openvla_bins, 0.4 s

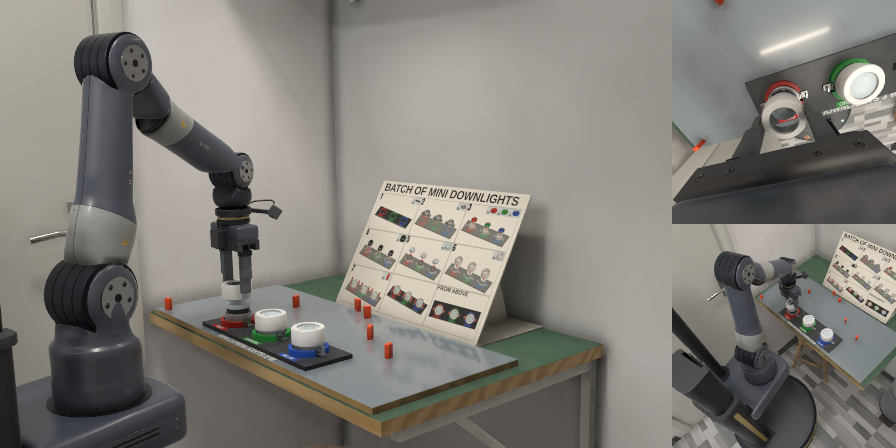R -195 118 1542, 3 99 15, 60 10 -79, 58. Base. Camera 453, -3 -99 -16

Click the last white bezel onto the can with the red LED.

129 135 129 128 128 128 111 128 128 128
